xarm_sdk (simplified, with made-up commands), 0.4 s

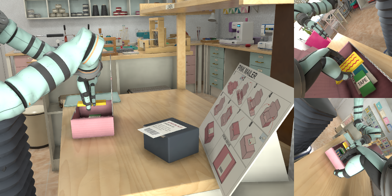R 424 -200 922, 7 10 -99, -14 99 9, 34, tips 13 16 105, 17 63 105, 3 63 105. L 432 5 874, -1 0 -100, 4 100 0, 35, tips 13 -15 104, 18 -63 105, 4 -63 105. Base. Camera 458 -1001 1142, 17 95 -26, 98 -18 -3
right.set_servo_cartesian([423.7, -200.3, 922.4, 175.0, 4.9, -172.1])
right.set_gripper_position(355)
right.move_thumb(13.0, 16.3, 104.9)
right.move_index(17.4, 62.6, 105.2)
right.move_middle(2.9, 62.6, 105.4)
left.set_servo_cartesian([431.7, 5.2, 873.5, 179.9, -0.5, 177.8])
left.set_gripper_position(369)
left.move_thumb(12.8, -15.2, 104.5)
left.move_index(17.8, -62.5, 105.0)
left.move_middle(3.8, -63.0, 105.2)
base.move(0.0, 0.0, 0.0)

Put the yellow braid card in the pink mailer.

right.set_servo_cartesian([423.4, -199.8, 922.7, 175.0, 4.9, -172.1])
right.set_gripper_position(360)
right.move_thumb(13.1, 16.3, 104.9)
right.move_index(17.4, 62.7, 105.1)
right.move_middle(2.9, 62.7, 105.4)
left.set_servo_cartesian([431.6, -0.8, 871.2, 179.9, -0.1, 176.5])
left.set_gripper_position(211)
left.move_thumb(13.8, -31.7, 101.4)
left.move_index(17.3, -52.1, 103.0)
left.move_middle(3.6, -56.8, 103.4)
base.move(0.0, -0.1, 0.0)
